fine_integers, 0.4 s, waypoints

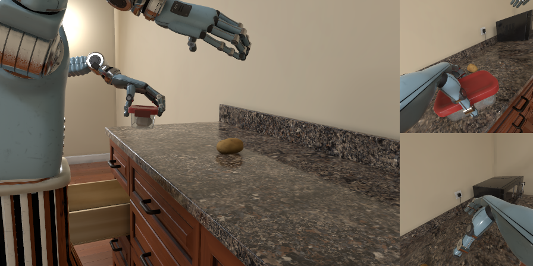R 446 -128 1235, 57 50 -65, 65 -76 -2, 108, tips 16 23 126, 25 155 127, 7 155 127, -11 156 122, -28 156 103. L 381 274 1033, -11 -36 -93, -93 37 -3, 95, tips 16 -35 129, 25 -148 127, 6 -145 128, -11 -145 123, -25 -157 102. Camera 46 -848 1182, 44 88 -19, 90 -44 3
44599,-12803,123537,-24447,-8874,-11234,10800,1608,2282,12634,2492,15526,12730,655,15508,12731,-1141,15581,12247,-2802,15589,10297,38111,27446,103320,15750,-23453,3451,9500,1620,-3485,12913,2462,-14773,12688,611,-14496,12819,-1109,-14473,12269,-2534,-15697,10161

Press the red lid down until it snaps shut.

44585,-12838,123521,-24460,-8856,-11256,10800,1608,2282,12634,2493,15526,12730,655,15507,12731,-1141,15580,12247,-2802,15589,10296,30371,40403,102986,19035,-21234,3812,7958,1621,-4228,12986,2418,-13829,12915,689,-14150,12804,-1080,-14332,12303,-2509,-15641,10225
